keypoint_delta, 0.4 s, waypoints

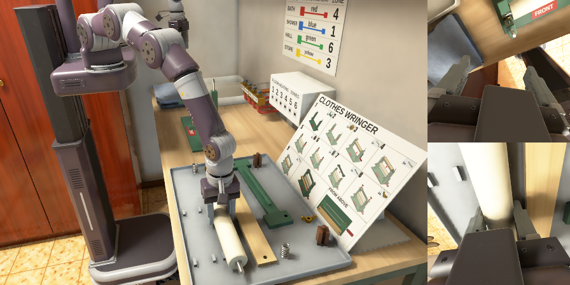R 1 560 612, -1 100 1, 97 1 24, 48. L -162 243 1384, 1 100 1, -37 1 -93, 94. Base. Camera 592, -2 47 88, 100 3 0

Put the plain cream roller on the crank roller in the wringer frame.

R499442499512500505492500499 L500499500499500501498500501 B500500500
